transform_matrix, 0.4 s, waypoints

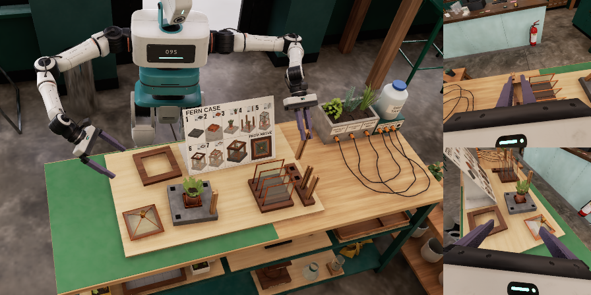R 564 -223 200, 20 76 -62, 97 -26 0, 128. L 543 529 309, 78 15 -61, 20 -98 0, 19. Base. Camera 1706 -90 1600, -65 15 -75, 11 99 11
right matrix: 0.162 0.966 0.200 0.564 0.599 -0.257 0.759 -0.223 0.785 -0.003 -0.620 0.200; gripper: 0.128
left matrix: 0.599 0.195 0.777 0.543 0.119 -0.981 0.155 0.529 0.792 0.000 -0.611 0.309; gripper: 0.019
base: 0.000 0.000 0.000

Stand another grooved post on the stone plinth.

right matrix: 0.162 0.966 0.200 0.564 0.599 -0.258 0.759 -0.223 0.785 -0.003 -0.620 0.200
left matrix: 0.599 0.196 0.777 0.531 0.120 -0.981 0.155 0.443 0.792 0.000 -0.611 0.341; gripper: 0.000
